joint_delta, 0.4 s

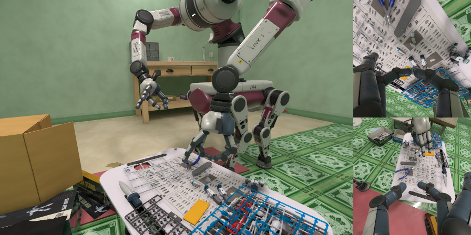R joints 116 -13 30 65 45 -25 -63, 558 192 483, -18 74 -65, 90 39 18, 23, tips 0 -22 145, 23 102 129, 0 20 147, -23 103 129. L joints 64 66 100 84 -127 -32 1, 509 488 360, 18 3 -98, -80 59 -12, 4, tips 0 13 129, 23 -78 145, 0 -8 131, -23 -78 145. Torso joints 14. Camera 788 868 608, -39 -89 -24, -91 41 -3

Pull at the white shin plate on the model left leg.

R500500500500500500500501t500500500i500501500m500501500 L508461499396614490512496t500497499m500509494r500500500
